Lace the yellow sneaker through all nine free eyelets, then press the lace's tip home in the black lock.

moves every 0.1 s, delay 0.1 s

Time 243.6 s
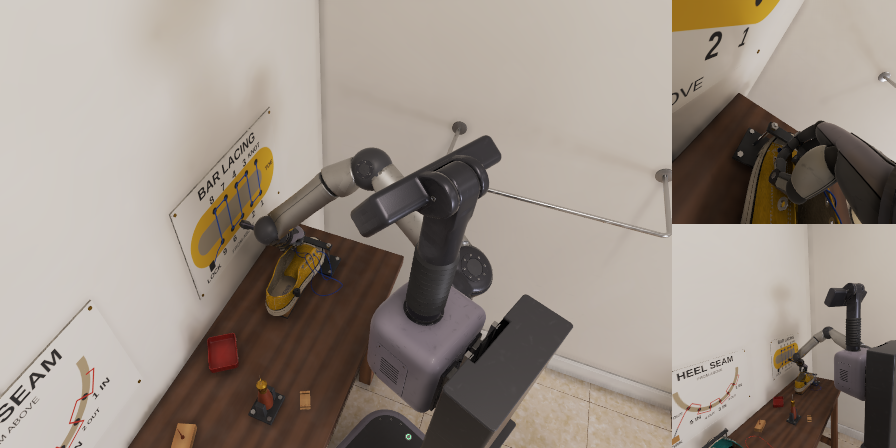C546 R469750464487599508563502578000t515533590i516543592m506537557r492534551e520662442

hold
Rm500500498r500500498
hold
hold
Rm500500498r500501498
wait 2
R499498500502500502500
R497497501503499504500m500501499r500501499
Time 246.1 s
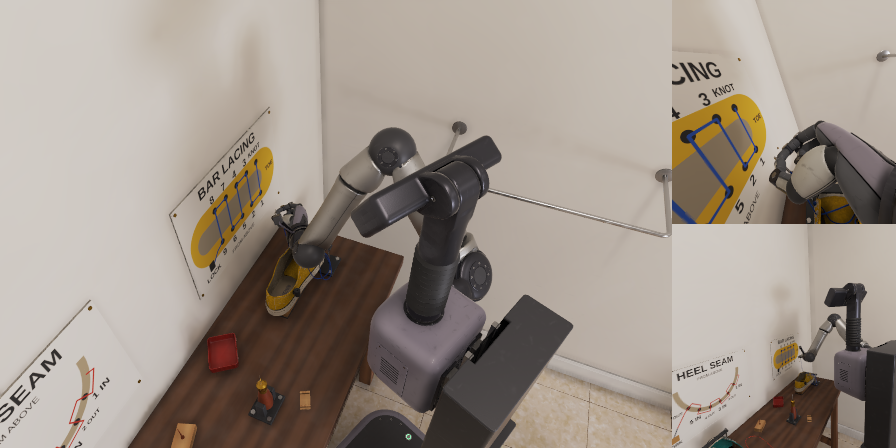C546 R465705459420530552554499584000t515533590i516543592m506538552r492536546e531636426

R501434487512497516500
R501435487512497515500
R501441487510498514500
R501449489509498512500e520489492
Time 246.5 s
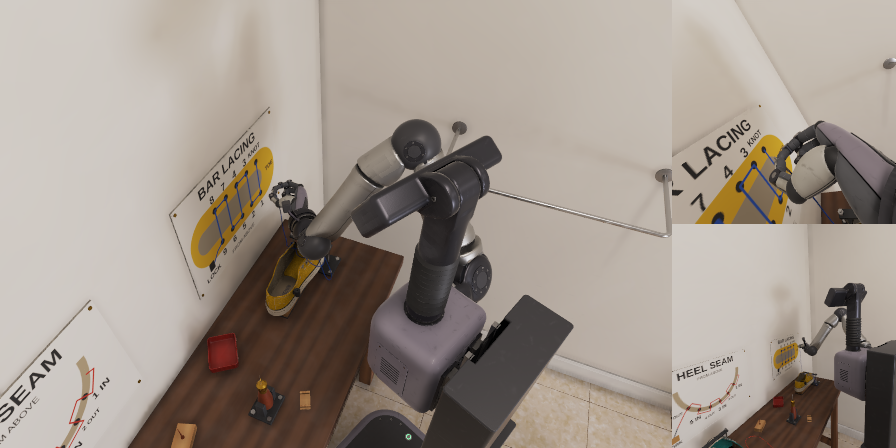C546 R465682455414507551551497586000t515533590i516543592m506538552r492536546e541628421

R500462492507499509500e515495500
R500475495505499507500e510499505
R500487497e505500505
hold
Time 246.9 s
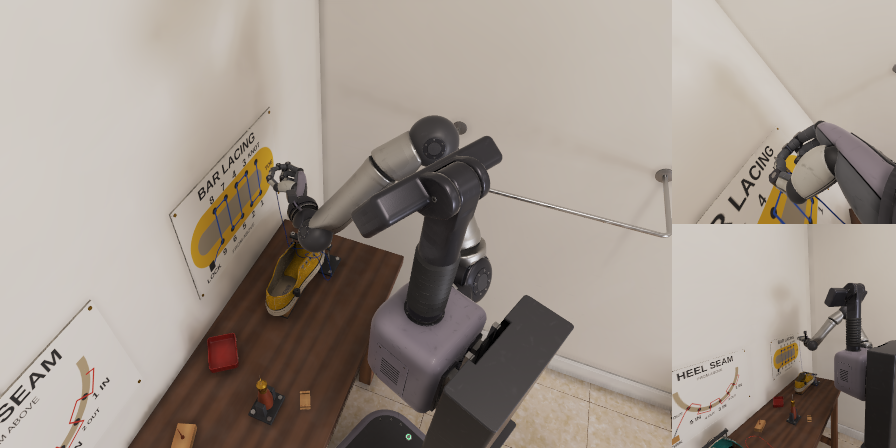C546 R465669452413493550550495586000t515533590i516543592m506538552r492536546e545627421

hold
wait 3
R499500500
hold
hold
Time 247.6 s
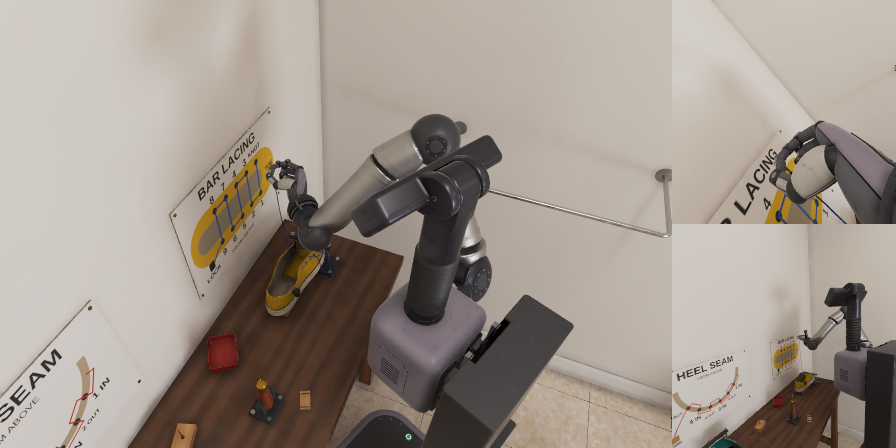C546 R466668452413492549550495587000t515533590i516543592m506538552r492536546e545627421

hold
hold
R503502496501502495500
R506505493502505490500t503518487i505480481
R512509487504509481500t502516489i504482484r500501500
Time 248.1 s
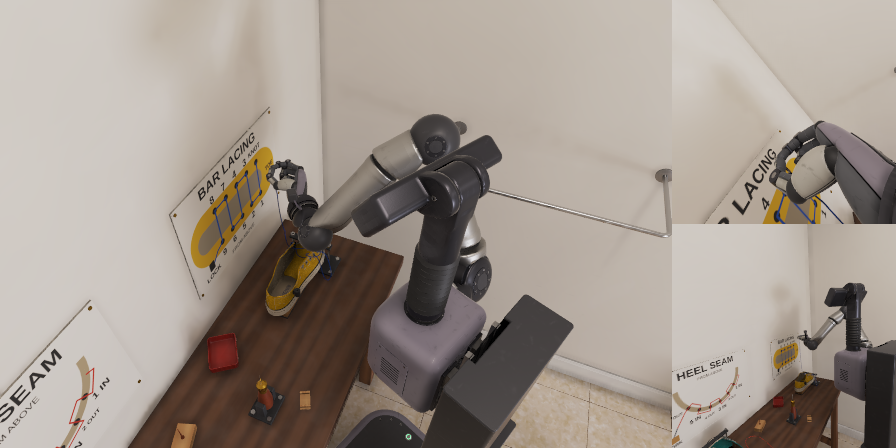C546 R467670451415498552552490585000t515533591i516543592m506538552r492536546e545627420

R517513483506512474500t502514491i504484486
R520516480507513468500t501513492i503485487
R521518480507513466500t501512493i503485488
R521518480507513465500t501511493i503486488
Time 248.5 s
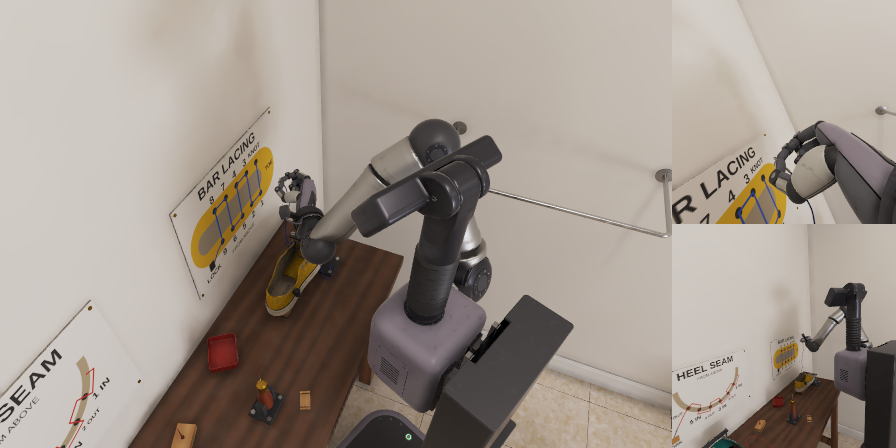C546 R473675446426520564556467576000t515533591i516543592m506538552r492537546e543625413

R521519481506512464500t501511494i503487489
R520518481505510463500
R519519481504508462500t501510494
R518519482503506462500i503487490
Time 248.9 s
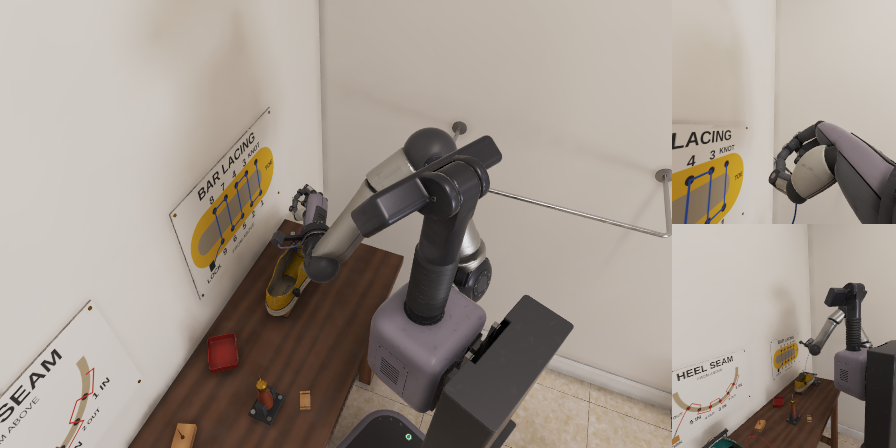C546 R481683439449544574544439566000t514533590i516543592m506538552r492537546e540624406

R517520483503505462500t501510495
R516520485502503462500i503488490
R514521486500501461500
R512522488498499461500
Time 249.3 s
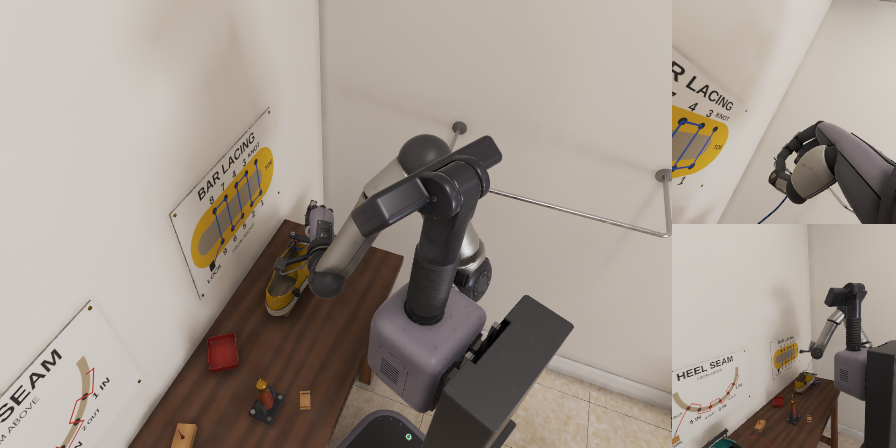C546 R488690434477559577514424563000t514533590i516543592m506538552r492537546e538625403

R510525489497498462500
R508528491494496463500
R505531492492494463500
R503533494489492464500
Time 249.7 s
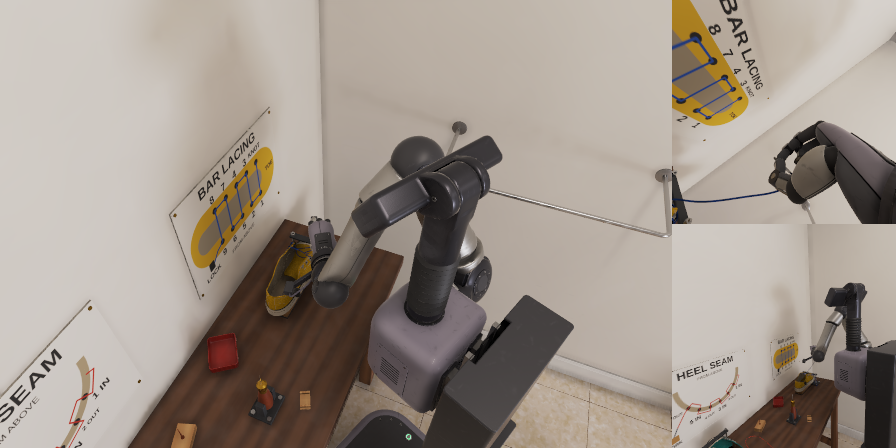C546 R492700430503568573477429567000t514533590i516543592m506538552r492537546e534626405

R502535496488490465500
R502536497486488467500
R502537497484487468500
R502537497481485470500
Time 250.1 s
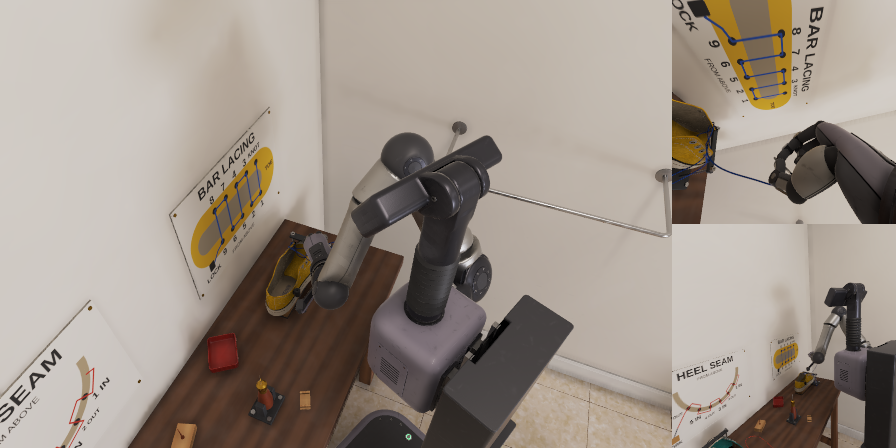C546 R493713429524574563444457571000t514533590i516543592m506538552r492537546e532629412

R501537497479484472500
R502537497477482475500
R502536497475481478500
R502536497474480481500
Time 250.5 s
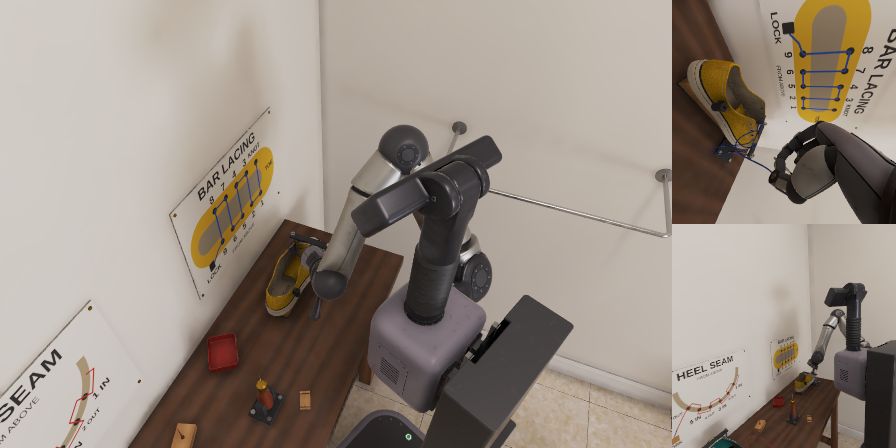C546 R494726428537579549422497563000t514533590i516543592m506538552r492537546e533634425

R502534498473479485500
R502533498473477489500
R503532498472475493500
R503531497473474497500
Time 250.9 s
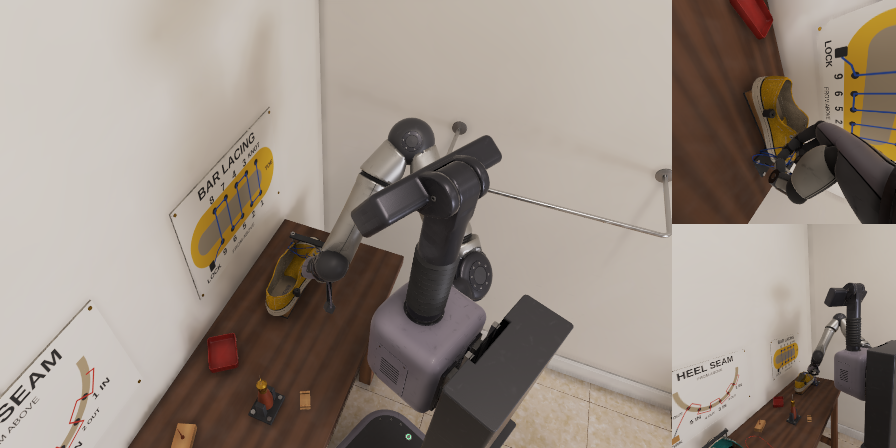C546 R495739426539587532411527535000t514533590i516543592m506538552r492537546e541642441

R504530497474473501500
R504529497477472506500
R505527497479471510500
R505526497481470513500e540535527
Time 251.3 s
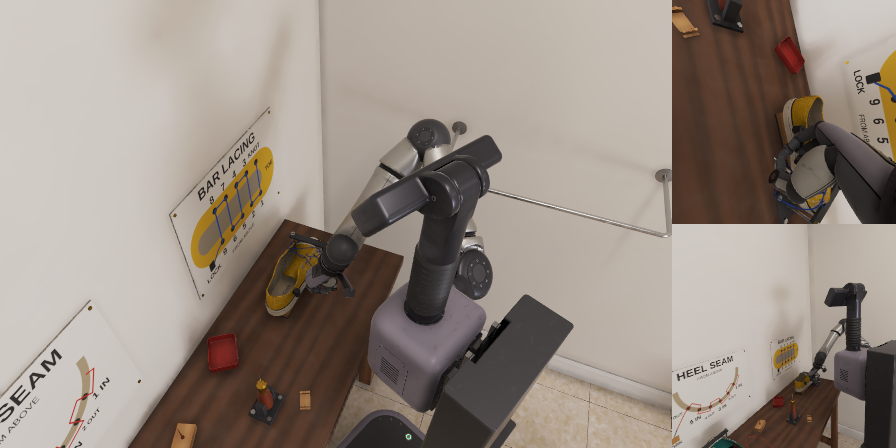C546 R496750425527595516404528495000t514533590i516543592m506538552r492537546e553652453

R506525496484470516500
R506525496486473516500
R505526496489478514500
R505529495492485510500
